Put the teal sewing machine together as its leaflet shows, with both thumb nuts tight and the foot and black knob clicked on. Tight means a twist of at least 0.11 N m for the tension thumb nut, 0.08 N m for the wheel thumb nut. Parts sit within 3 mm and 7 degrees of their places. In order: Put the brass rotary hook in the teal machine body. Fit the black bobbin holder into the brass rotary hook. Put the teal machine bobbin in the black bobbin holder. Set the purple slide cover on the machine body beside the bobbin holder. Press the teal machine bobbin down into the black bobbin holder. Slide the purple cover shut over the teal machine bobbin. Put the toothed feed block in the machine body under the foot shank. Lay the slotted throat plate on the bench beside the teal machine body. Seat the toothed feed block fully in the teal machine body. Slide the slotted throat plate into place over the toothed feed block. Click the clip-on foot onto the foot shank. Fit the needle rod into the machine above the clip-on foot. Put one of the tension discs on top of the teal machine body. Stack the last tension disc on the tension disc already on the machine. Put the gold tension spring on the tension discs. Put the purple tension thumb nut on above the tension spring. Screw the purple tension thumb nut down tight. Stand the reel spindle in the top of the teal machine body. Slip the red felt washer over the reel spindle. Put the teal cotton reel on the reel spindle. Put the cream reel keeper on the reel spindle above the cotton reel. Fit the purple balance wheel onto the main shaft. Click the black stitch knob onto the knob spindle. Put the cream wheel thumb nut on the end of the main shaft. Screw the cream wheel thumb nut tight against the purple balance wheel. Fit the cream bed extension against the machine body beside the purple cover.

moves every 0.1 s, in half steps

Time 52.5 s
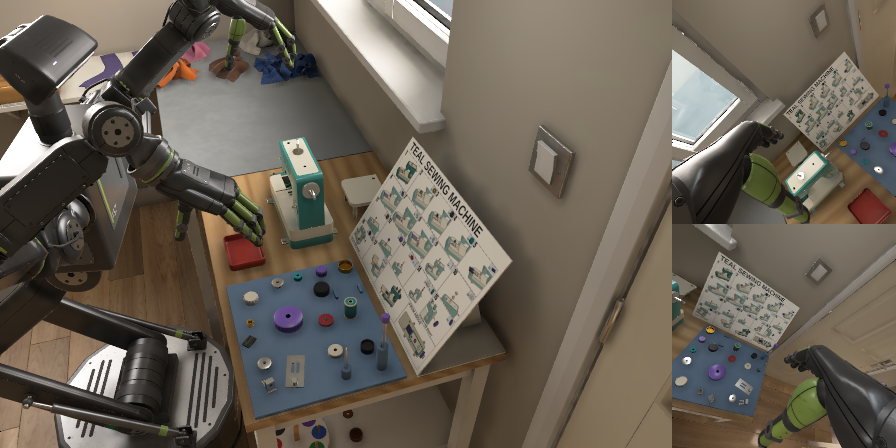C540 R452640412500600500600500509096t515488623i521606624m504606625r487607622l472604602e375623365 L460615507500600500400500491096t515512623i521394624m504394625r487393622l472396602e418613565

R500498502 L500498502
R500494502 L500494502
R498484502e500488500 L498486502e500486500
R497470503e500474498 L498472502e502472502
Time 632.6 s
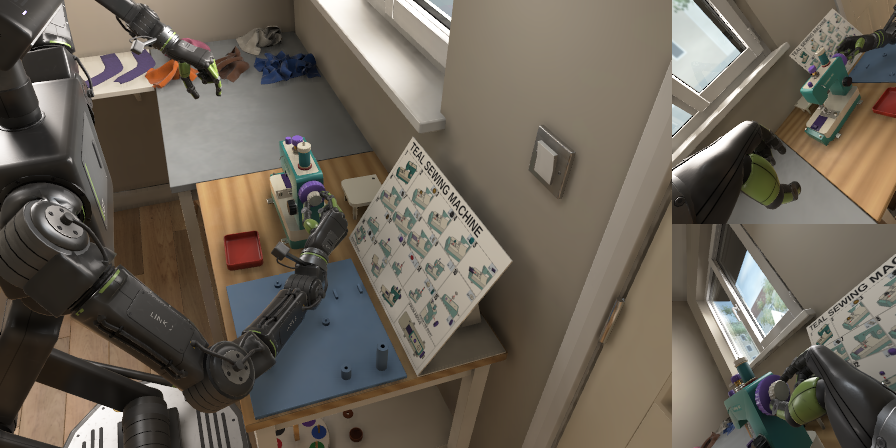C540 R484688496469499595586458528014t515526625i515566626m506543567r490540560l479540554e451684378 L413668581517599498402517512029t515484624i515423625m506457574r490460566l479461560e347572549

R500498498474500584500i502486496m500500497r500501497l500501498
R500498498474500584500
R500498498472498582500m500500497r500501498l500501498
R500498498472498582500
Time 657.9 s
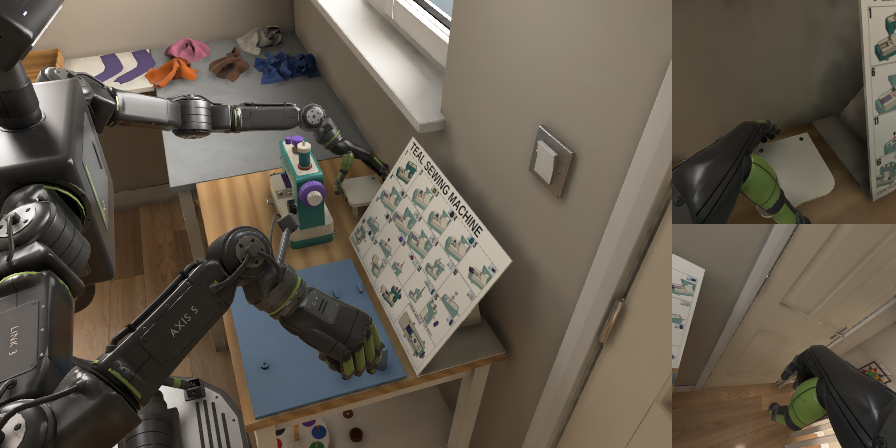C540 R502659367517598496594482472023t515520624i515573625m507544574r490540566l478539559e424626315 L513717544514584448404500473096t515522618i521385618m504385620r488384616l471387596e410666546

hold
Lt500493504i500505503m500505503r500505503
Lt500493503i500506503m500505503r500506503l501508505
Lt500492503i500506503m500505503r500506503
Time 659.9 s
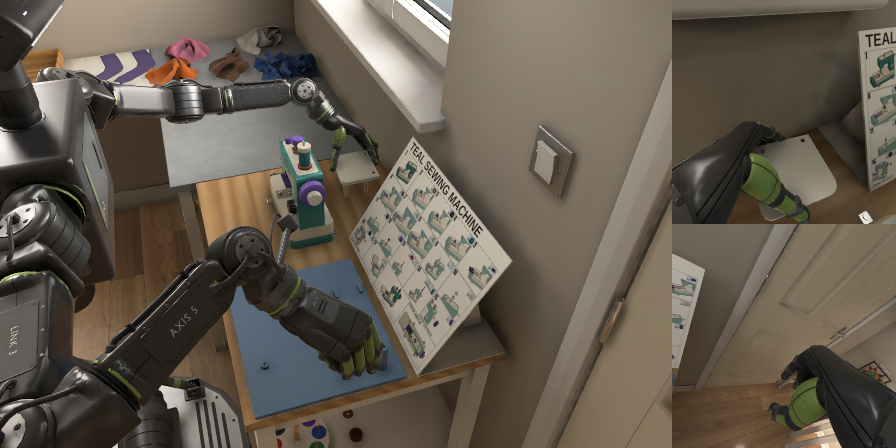C540 R502659367517598496594482472023t515520624i515573625m507544574r490540566l478539559e424626315 L507703554513584447403500476094t515511623i521402626m504402625r487407622l472396603e404660554

L458458550
L456460550500504500500
L453462549500506500500l500502501
L451464547500506500500
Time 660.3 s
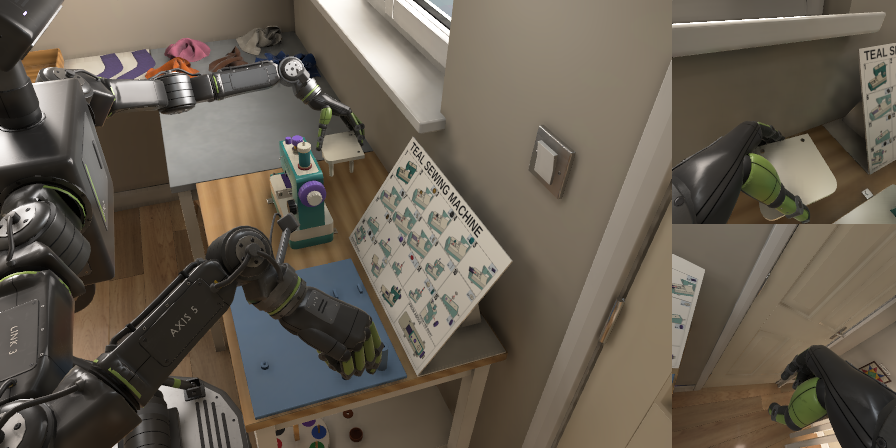C540 R502659367517598496594482472023t515520624i515573625m507544574r490540566l478539559e424626315 L499696563512584447402500479094t516511623i521402625m504402625r487407622l472397603e398657559

L449466548500506500500
L447470546500506500500
L446470544500508500500m501507500l501501501
L442472541500508500500
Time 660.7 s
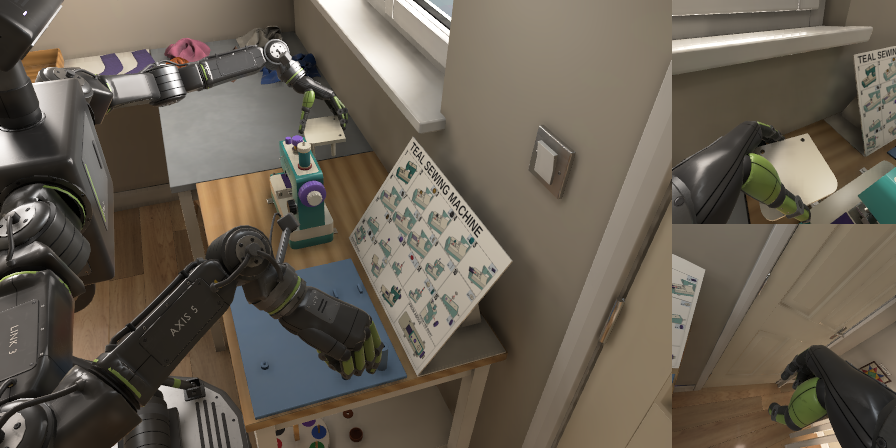C540 R502659367517598496594482472023t515520624i515573625m507544574r490540566l478539559e424626315 L486688575509584447401500484094t516511623i521402625m504403625r487408622l471398604e392654564

L440472540500508500500
L437476536500510500500t498476504i500512502l501499499e468480518
L434476533500512500500t497476504l501496498
L432478528500512500500
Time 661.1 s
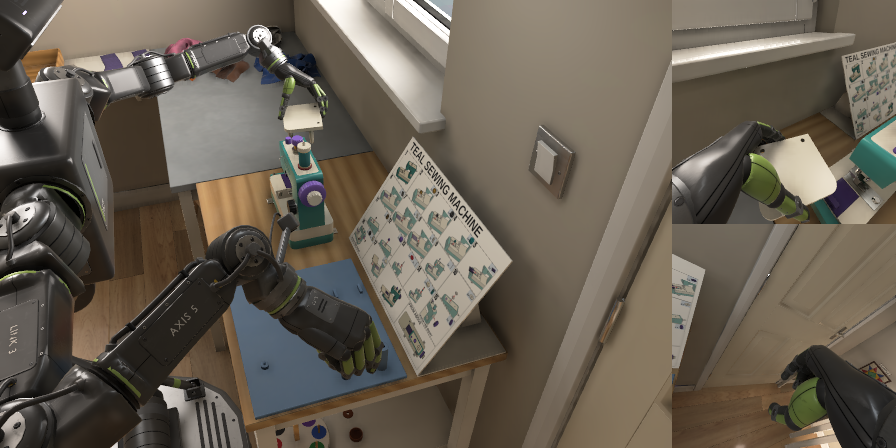C540 R502659367517598496594482472023t515520624i515573625m507544574r490540566l478539559e424626315 L472684583505584446400500491094t515511623i521402626m504402625r487407622l472396602e384650567

L431482524500512502500
L428488519498514502500
L427490515498516500500t500477504l499500500
L425496506500518500500
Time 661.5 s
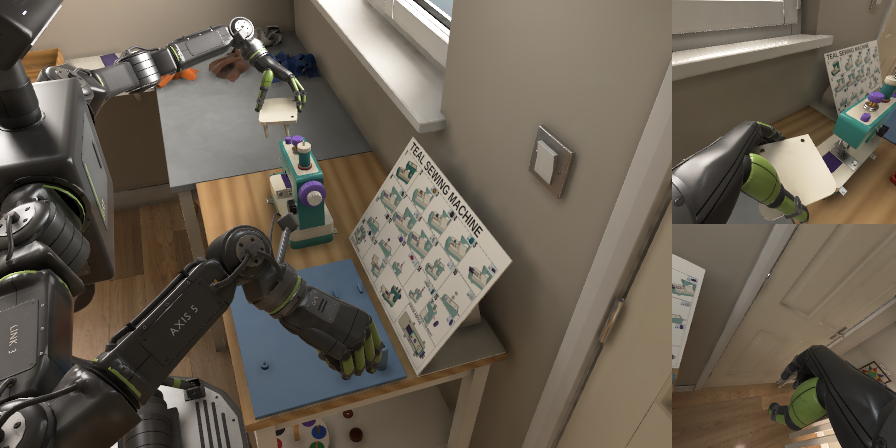C540 R502659368517598496594482472023t515520624i515573625m507544574r490540566l478539559e424626315 L457682587499584446400500502094t514511623i521402626m504402625r487407622l472395602e376648570

L427498497500520500500
L429504487500522500500
L431510479500522500500t501477504i499513501
L435518470500522502500
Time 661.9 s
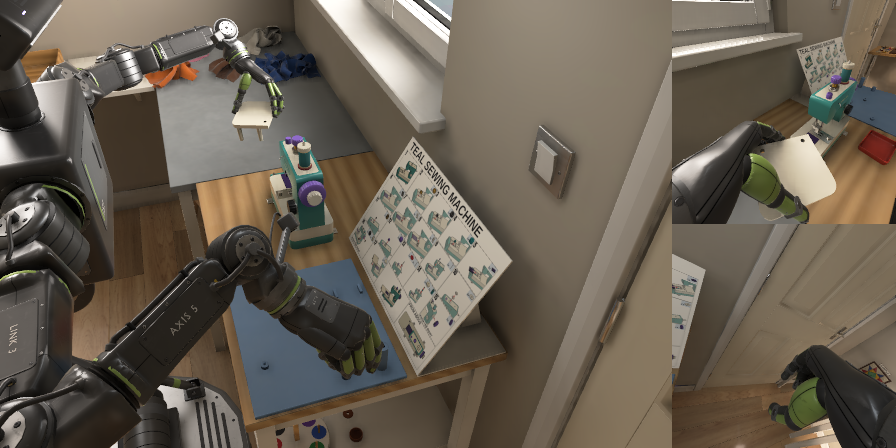C540 R502659368517598496594482472023t515520624i515573625m507544574r490540566l478539559e424626315 L443683584492584447401500516094t514511623i521402626m504402625r487407622l472395602e365647571

L441522463500524502500e453484502
L448528456498524500500
L455532451498522500500
L465536445500522502500
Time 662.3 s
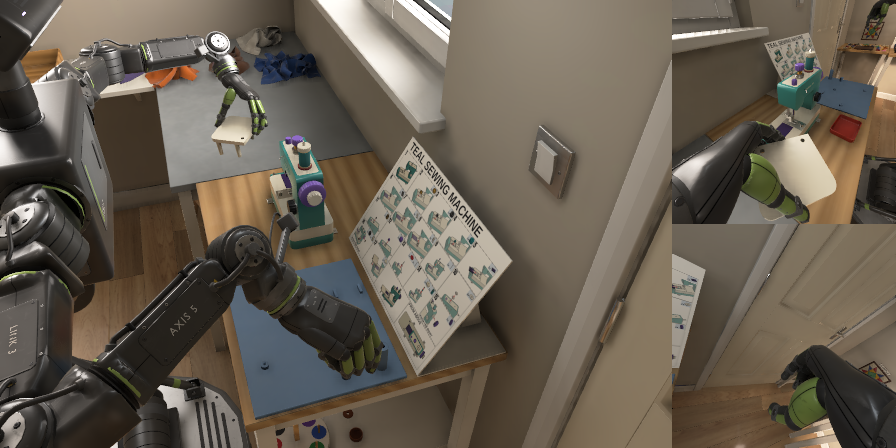C540 R502659367517598496594482472023t515520624i515573625m507544574r490540566l478539559e424626315 L430691574481584449406500535093t515511623i521402625m504403625r487407622l472395602e355644571

L471538443500522502500
L477542444500520500500
L482544443500520500500
L488546442500520500500t502477504i498513502
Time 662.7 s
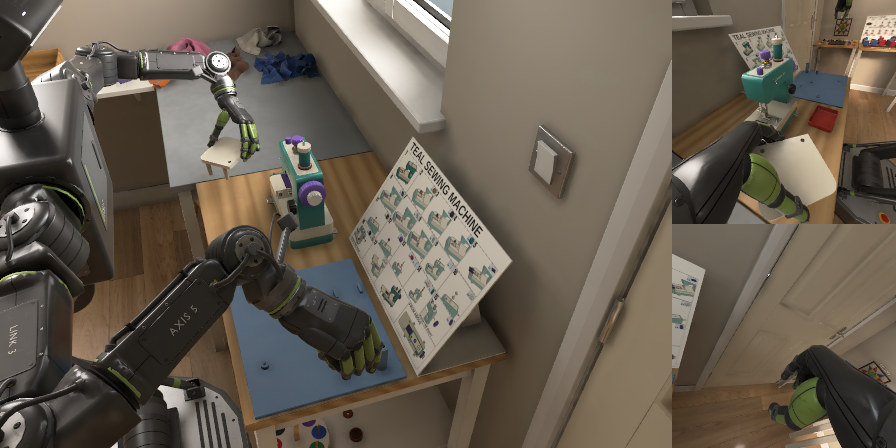C540 R502659367517598496594482472023t515520624i515573625m507544574r490540566l478539559e424626315 L425701562473584453413500550093t515511623i521402625m504403625r487407622l472395602e352644571

L494548443498520500500
L500548451498518500500
L503548458500516500500
L506540473t499478504
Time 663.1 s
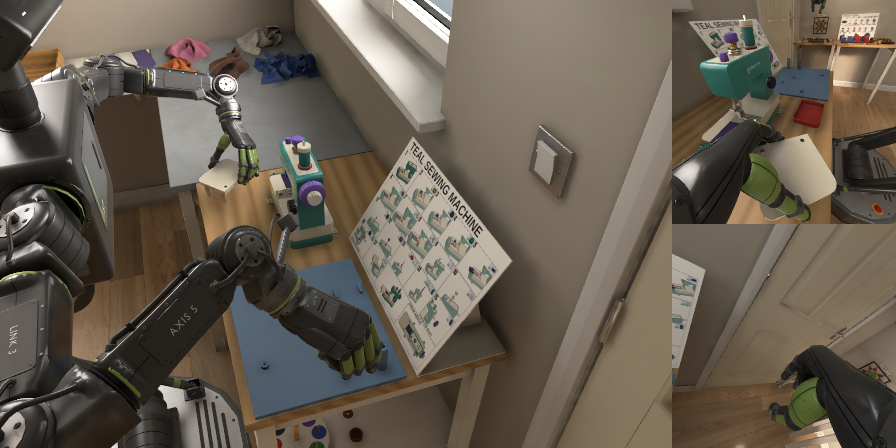C540 R502659367517598496594482472023t515520624i515573625m507544574r490540566l478539559e424626315 L425710553467584456420500560093t517511624i520402625m504403625r487408622l472395602e355651569

L505530485500504500500
L501516494
hold
hold
hold
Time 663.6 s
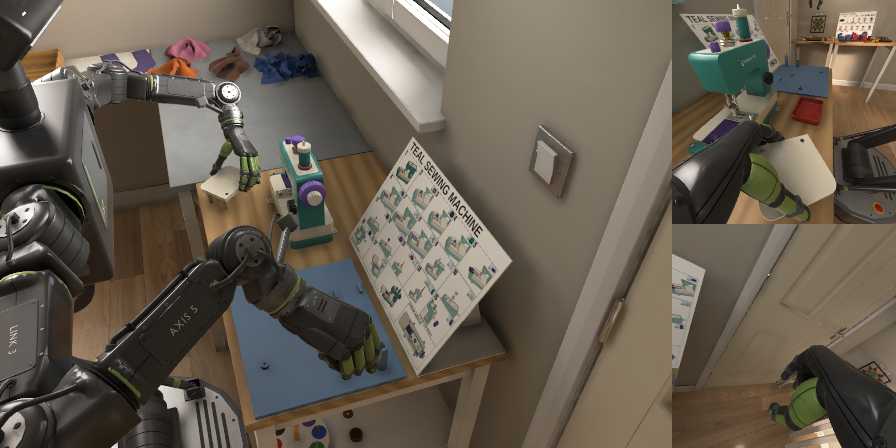C540 R502659367517598496594482472023t515520624i515573625m507544574r490540566l478539559e424626315 L426715551467584456421500561094t516511623i520402625m504403625r487408622l472395602e356654568

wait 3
Lt498478504i500514502r501502500
L500498498
L502500498500500502500
L504502499499500506500
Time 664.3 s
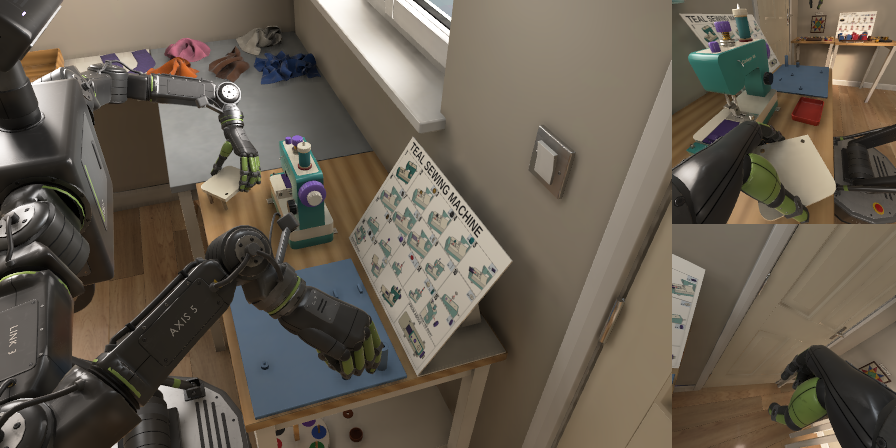C540 R502659367517598496594482472023t515520624i515573625m507544574r490540566l478539559e424626315 L426715551466583456421500561094t514511623i521402626m504403625r488408622l472395602e357655568

L506504499499500506500
L506504499499500506500
L502506500t501478504i499513502m501507501
L500506500
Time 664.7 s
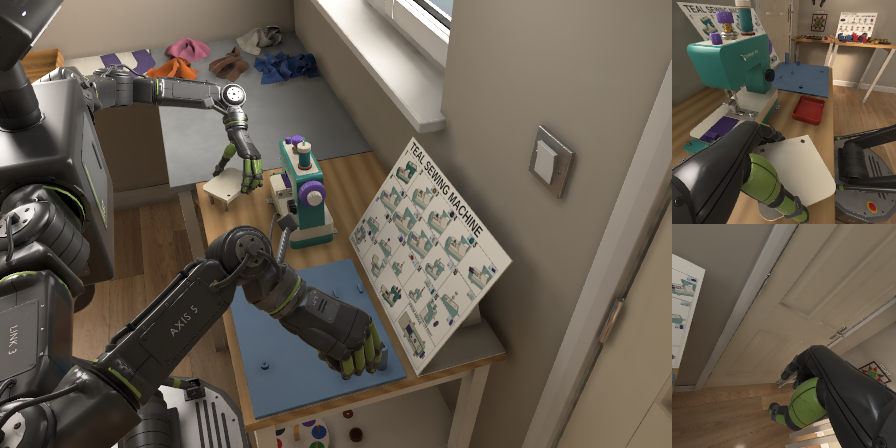C540 R502659367517598496594482472023t515520624i515573625m507544574r490540566l478539559e424626315 L427716551463581456421497561094t514511623i521402626m504403625r488408622l472395602e360657567

L498506500
L498506500
L498504500
hold
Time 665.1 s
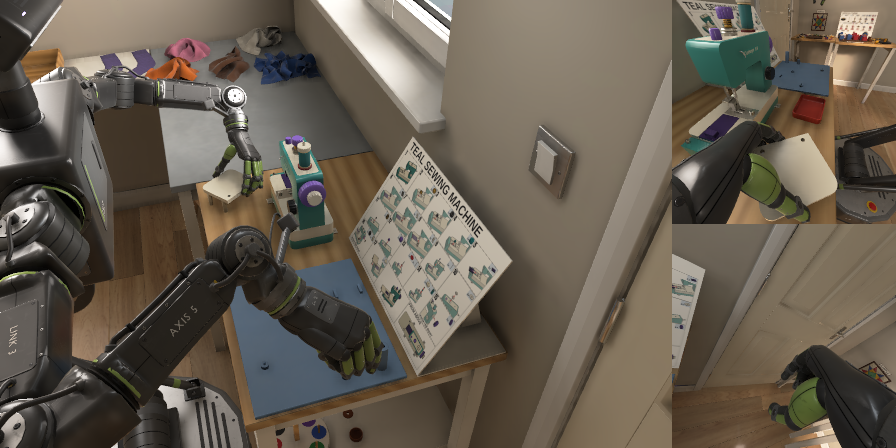C540 R502659367517598496594482472023t515520624i515573625m507544574r490540566l478539559e424626315 L427717551462581456421497561094t516511623i521402626m504403626r488408622l472395602e360658567

L498498500
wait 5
Lt499485503i499510501m500505500r500501500
Lt500496501i500503500m500501500
Lt500501499i500499500m500499500r500499500l500499499
Lt500504498i500496500m500496500r500496500l500496498
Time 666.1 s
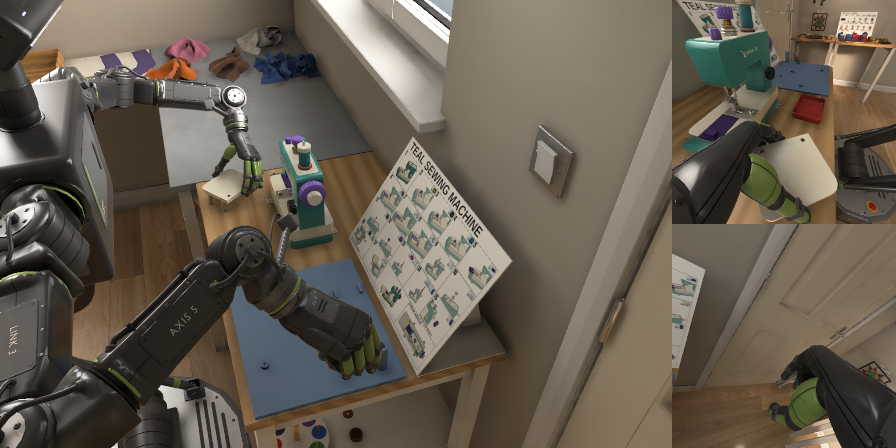C540 R502659367517598496594482472023t515520624i515573625m507544574r490540566l478539559e424626315 L427717551462581456421497561095t516513623i521402625m504403626r488408622l472395602e360658567

Lt500505497i500494499m500493500r500493500l500494496
Lt499510495i500488496m500486497r500484497l500494496
Lt499505497i500491496m500489497r500484497l500499499
Lt499500500m500493497r500488497
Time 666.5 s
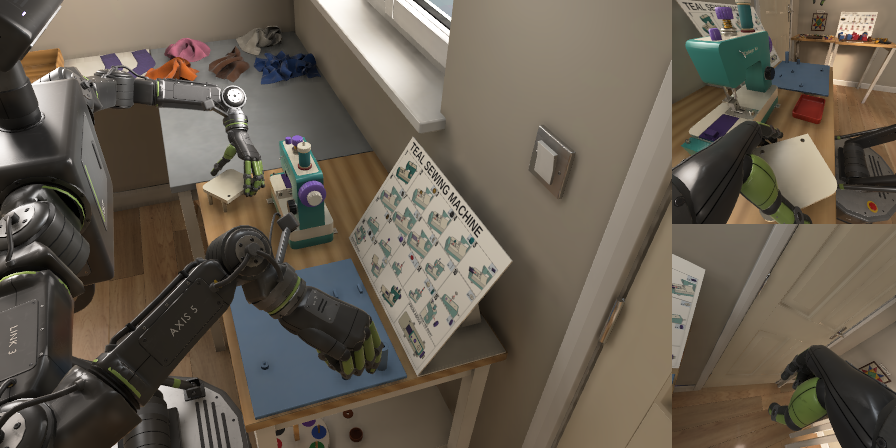C540 R502659367517598496594482472023t515520624i515573625m507544574r490540566l478539559e424626315 L427717551463581456421497561096t516521618i521390622m504390624r487393620l471389598e360658567

L498494498
L501478496t498497501
L505460495502496500500t499504498i500490493m500490493r500490493l500491493
L517454487506484501500t499510494
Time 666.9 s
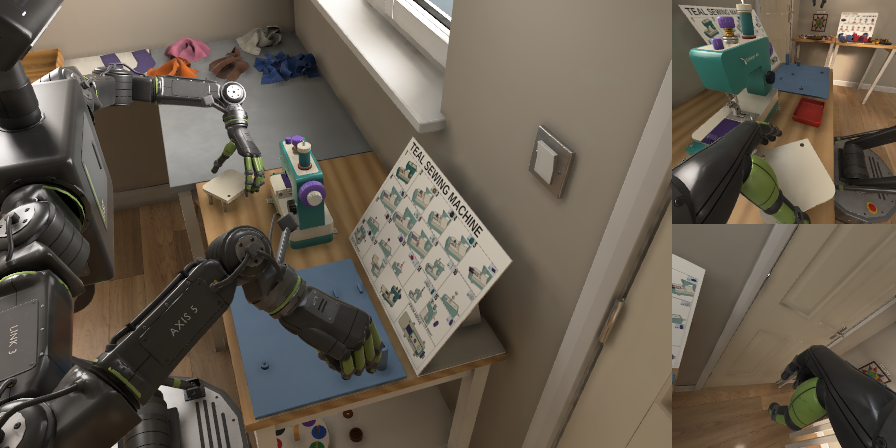C540 R502659367517598496594482472023t515520624i515573625m507544574r490540566l478539559e424626315 L428713550463582456420497560096t514518620i521387620m504387621r487386618l471389597e359655568

L527458481512474501500t502509494
L524464485514468501500
L518470492514466501500t500501498
L511478498514468501500t500501500
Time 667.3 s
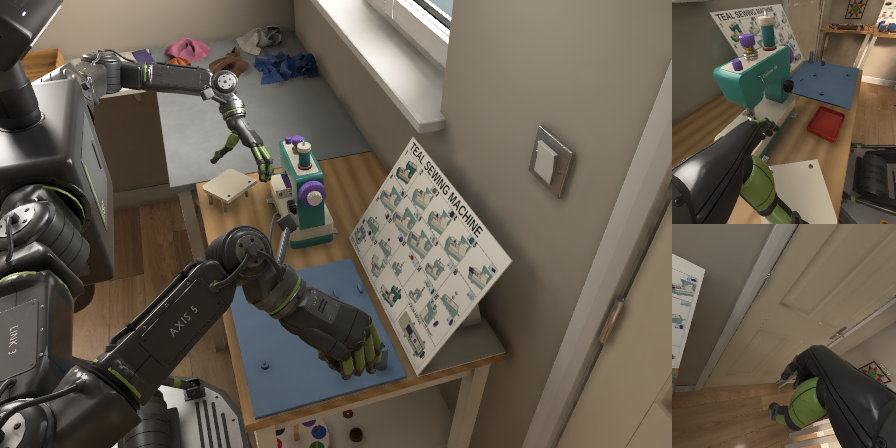C540 R502659367517598496594482472023t515520624i515573625m507544574r490540566l478539559e424626315 L433706547471585456410491543096t516526614i521379615m504379616r487378612l472383592e353647570

L505482503514468501500
L501486504514468501500t500502499
L497486503514468501500
L495490505514468501500
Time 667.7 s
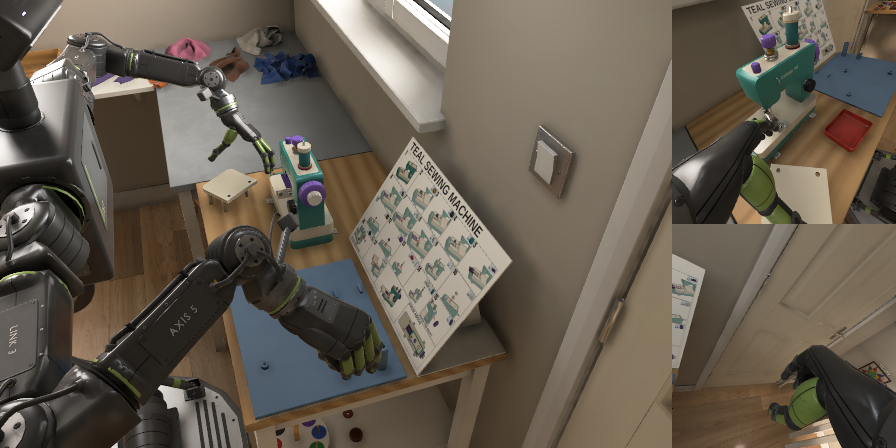C540 R502659367517598496594482472023t515520624i515573625m507544574r490540566l478539559e424626315 L434703548481590460402486516096t515527614i521379614m504379616r487378612l472383592e348636571

L493492505514468501500
L493494505514468501500
L493496505514468501500
L489498504514468501500
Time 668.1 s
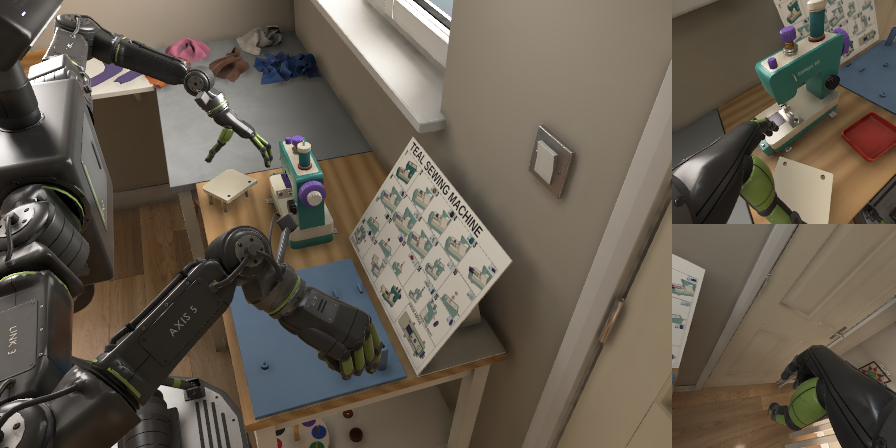C540 R502659367517598496594482472023t515520624i515573625m507544574r490540566l478539559e424626315 L433702550489594467402485490096t515527614i521379614m504379616r487378612l472383592e344626571

L489498504514468501500
L489500502514468501500
L489502502514468501500
L488502499514468501500
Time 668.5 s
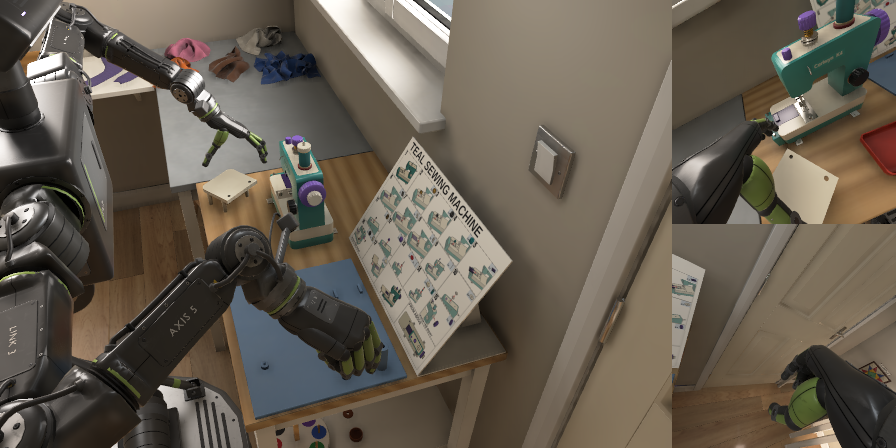C540 R502659367517598496594482472023t515520624i515573625m507544574r490540566l478539559e424626315 L431702550495597475407487466096t515527614i521379614m504379616r487378612l472383592e343620570

L488502499516468501500
L488504497516466501500
L491506496514466501500
L491508496514468501500
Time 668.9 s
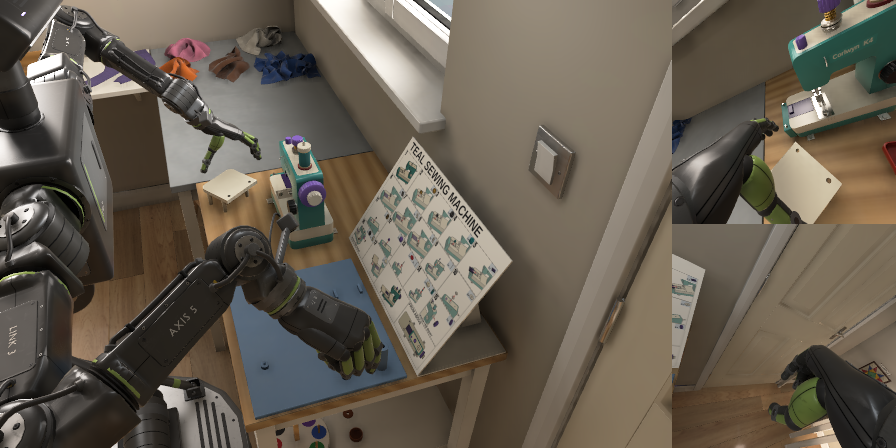C540 R502659367517598496594482472023t515520624i515573625m507544574r490540566l478539559e424626315 L429703550499599485419491443096t515527614i521379614m504379616r487378612l472383592e343623571

L489508496516468501500
L489510494516468501500
L491510492514470503500
L493510492510478502500
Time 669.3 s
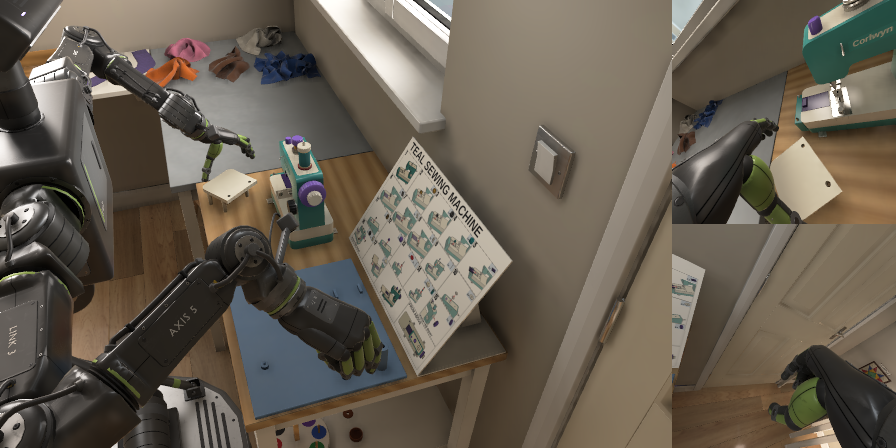C540 R502659367517598496594482472023t515520624i515573625m507544574r490540566l478539559e424626315 L427705549501600496435498424096t515527614i521379614m504379616r487378612l472383592e346636571

L495508495506486501500
hold
L498500498502498500500
hold
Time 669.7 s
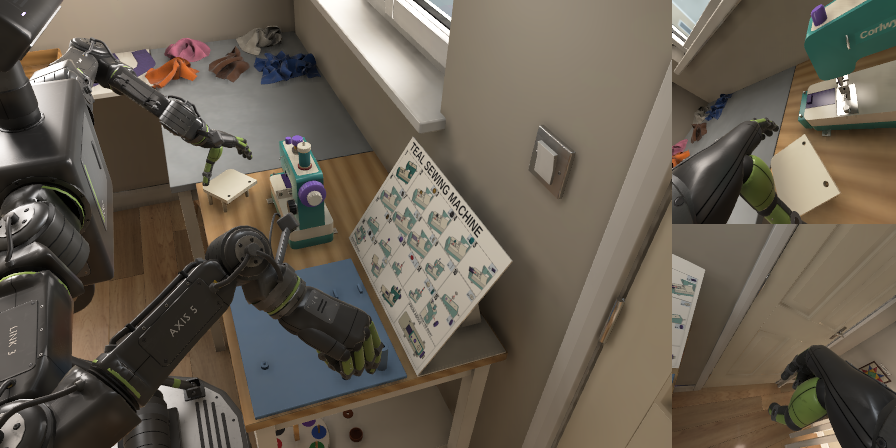C540 R502659367517598496594482472023t515520624i515573625m507544574r490540566l478539559e424626315 L426707549501600499440500420096t515527614i521379614m504379616r487378612l472383592e348641570

hold
hold
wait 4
L500500500
hold
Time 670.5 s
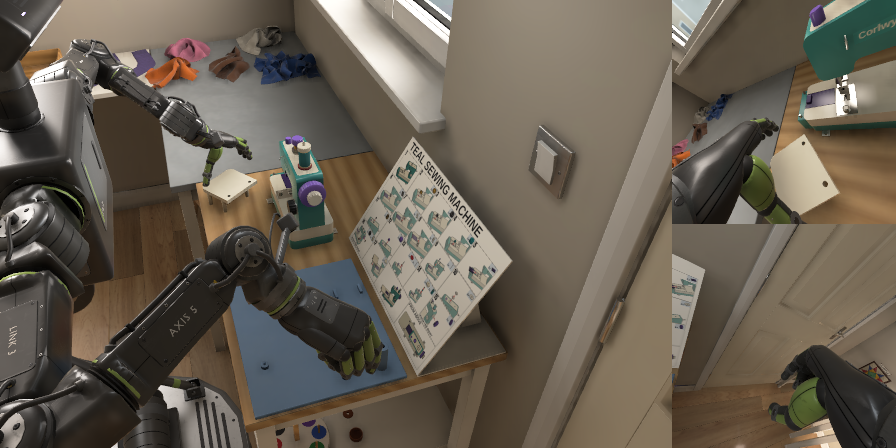C540 R502659367517598496594482472023t515520624i515573625m507544574r490540566l478539559e424626315 L426707548501600500440500420096t515527614i521379614m504379616r487378612l472383592e348641570

hold
L500502502
L500514502
L497528503498498500500
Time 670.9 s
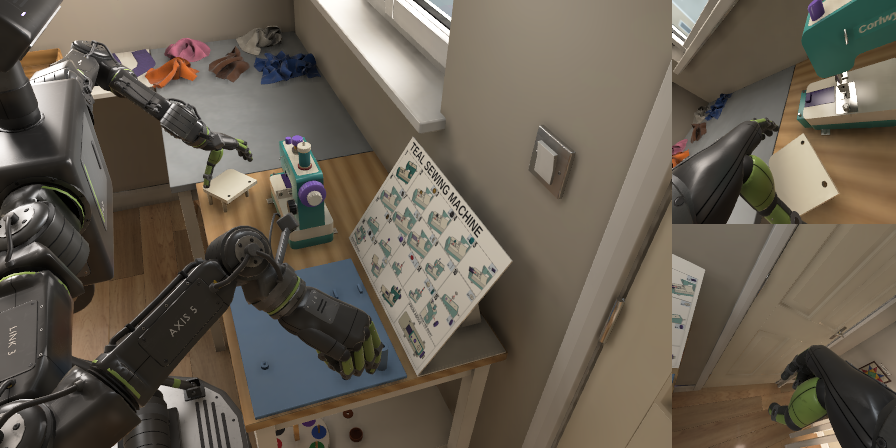C540 R502659367517598496594482472023t515520624i515573625m507544574r490540566l478539559e424626315 L426708549501600500440500420096t515527614i521379614m504379616r487378612l472383592e348642570

L497538503
L498542502500498500500
L498534500
L498522500
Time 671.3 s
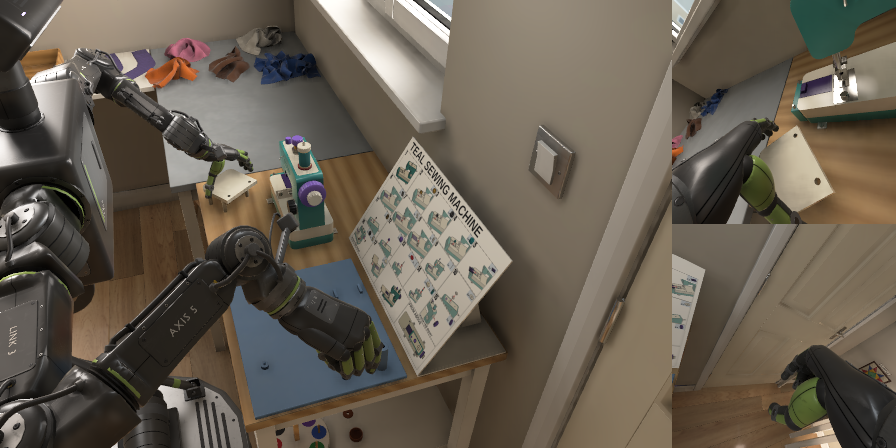C540 R502659367517598496594482472023t515520624i515573625m507544574r490540566l478539559e424626315 L426717549501600499441500419096t515527614i521379614m504379616r487378612l472383592e348647569

L500510500
hold
hold
Lt500497502i500505503m500505503r500504503l500505505
Lt500495504m500505504
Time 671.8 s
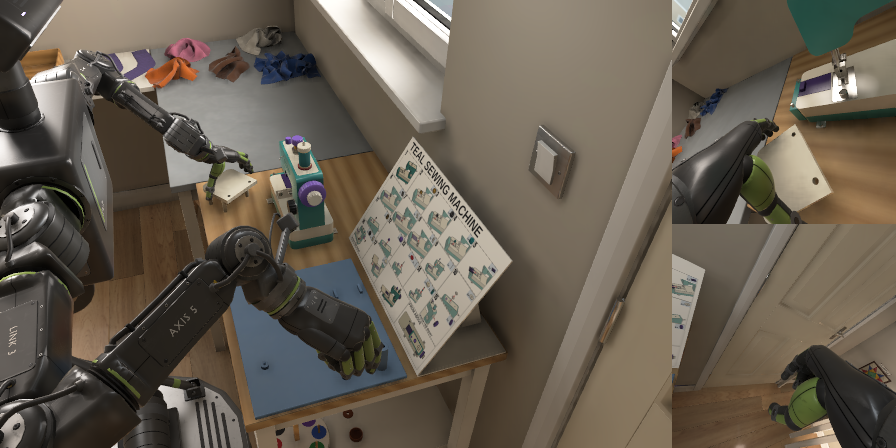C540 R502659367517598496594482472023t515520624i515573625m507544574r490540566l478539559e424626315 L426718549501600499441500419096t515526615i521381616m504381617r487380613l472386595e348648569

Lt500495503i500504503r500504503l500505504
Li500503503m500504503r500504503l500506505
Li500503502m500505503r500504503l500509506
Lt500499501i500505503m500505503r500504503
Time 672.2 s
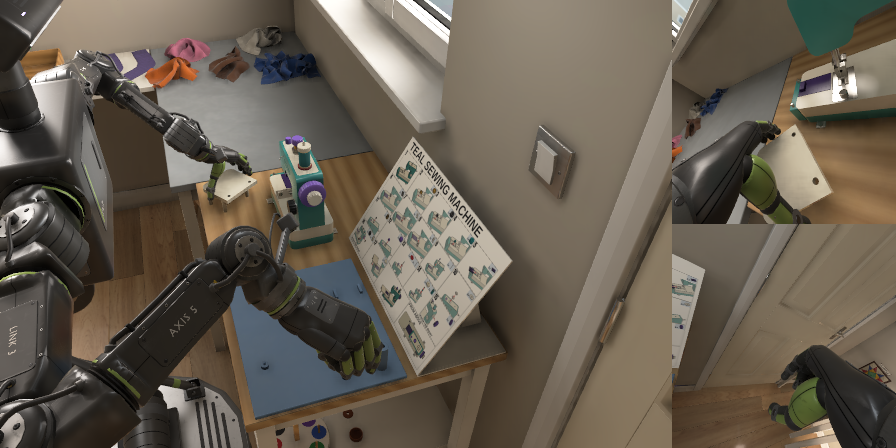C540 R502659367517598496594482472023t515520624i515573625m507544574r490540566l478539559e424626315 L426718549501600499441500419096t515521618i521385619m504385621r488384616l472394601e348648569

Lt500497502i500506504m500505503r500505503
Li500504503m500505503r500505503l500503502
Lt500496502i500506504m500505503r500505503l500503502
Lt500495503i500509504m500505502r500505502l500503502
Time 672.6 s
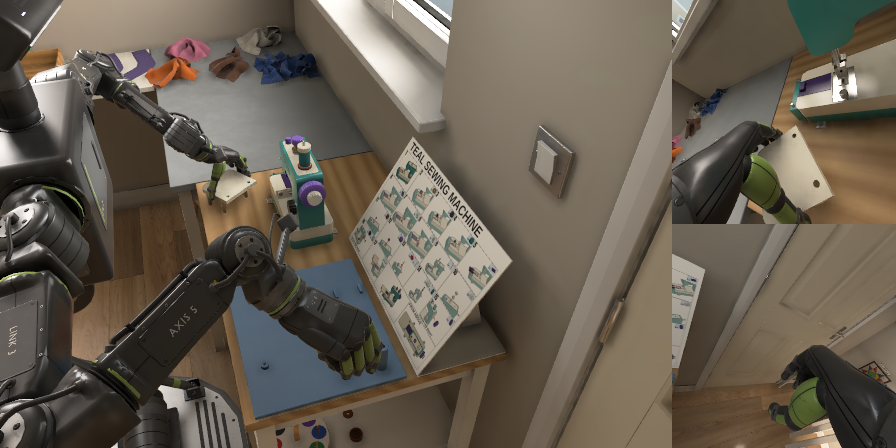C540 R502659367517598496594482472023t515520624i515573625m507544574r490540566l478539559e424626315 L426718549501600499441500419096t515518620i521392623m504392625r488391621l472400605e348648569

Lt500495503i500503501m500506501r500505501l500503502
Lt501500500i500499500m500505500r500505501l500504502
Li500499500m499500500r500506500
Lt500488504i500504502m500501501l500496498
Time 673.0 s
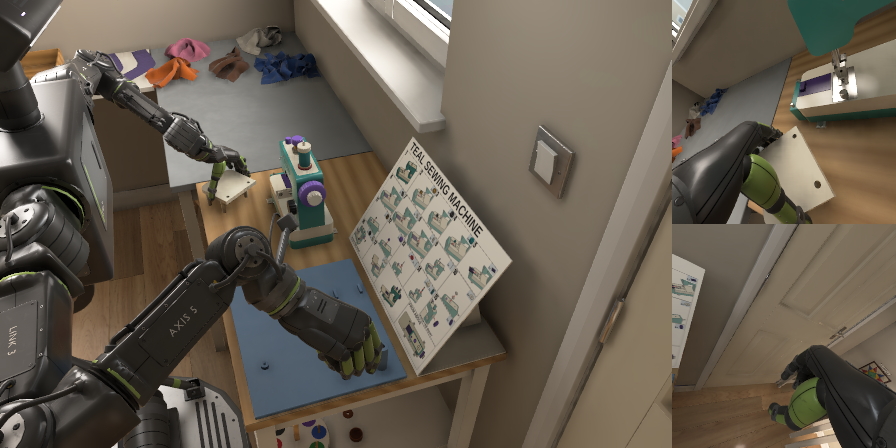C540 R502659367517598496594482472023t515520624i515573625m507544574r490540566l478539559e424626315 L426718549501600499441499419096t516519620i521392623m504396625r488396621l472405607e348647569

Lt499478506i500509503m500503501r500502501
Lt500472507i500512504m500506501r500505501
hold
L500500502t501476505m500507500r500506501
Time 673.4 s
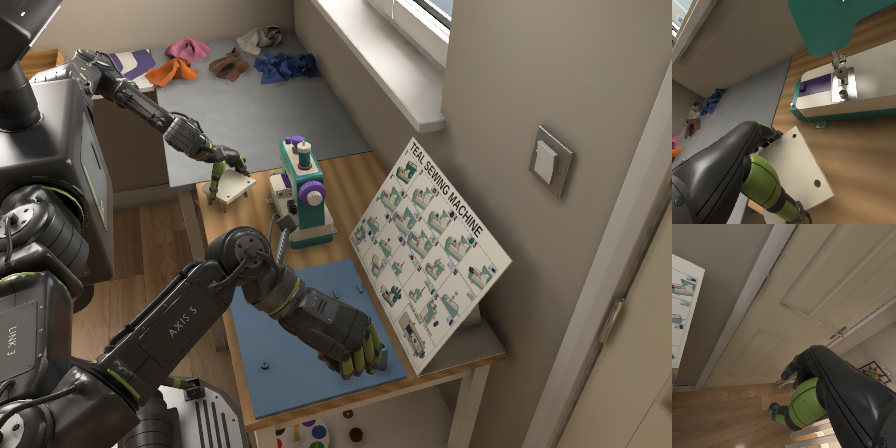C540 R502659367517598496594482472023t515520624i515573625m507544574r490540566l478539559e424626315 L426717549501600499441499419096t515517621i521393624m504395626r487396621l472400605e348647569

L500488502
L502472502500500500500t500475505
L507452506500506500500r501506501
L514440509500512500500
